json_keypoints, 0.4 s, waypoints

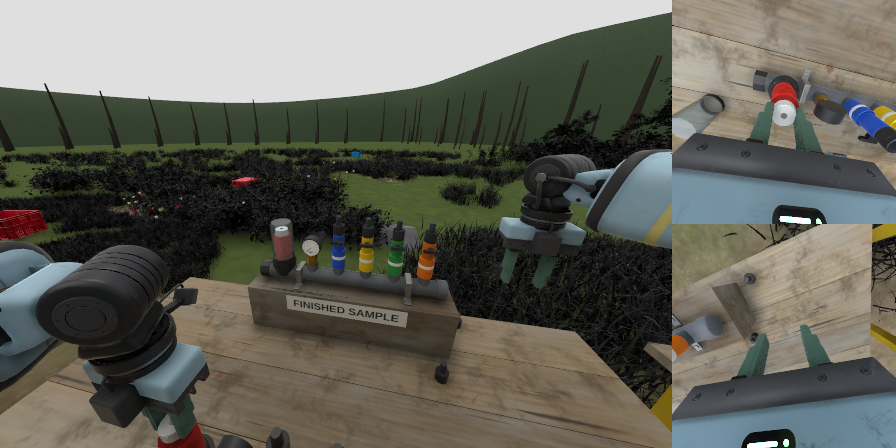R 602 -382 230, 0 -1 -100, -32 -95 1, 45. L 394 214 155, 1 0 -100, -21 -98 0, 29. Base. Camera 216 0 503, 93 0 -37, 0 -100 0
{"right": {"points": [601.9, -380.2, 349.7, 612.0, -350.8, 229.3, 591.1, -412.5, 230.1]}, "left": {"points": [393.2, 214.1, 274.6, 388.8, 190.0, 154.6, 398.9, 237.5, 154.6]}, "base": [0.0, 0.0, 0.000]}

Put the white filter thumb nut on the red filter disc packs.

{"right": {"points": [602.3, -380.0, 349.4, 612.3, -350.6, 229.0, 591.4, -412.2, 229.8]}, "left": {"points": [394.6, 214.3, 274.6, 386.7, 207.8, 154.6, 402.9, 219.4, 154.5]}, "base": [0.1, -0.1, 0.000]}
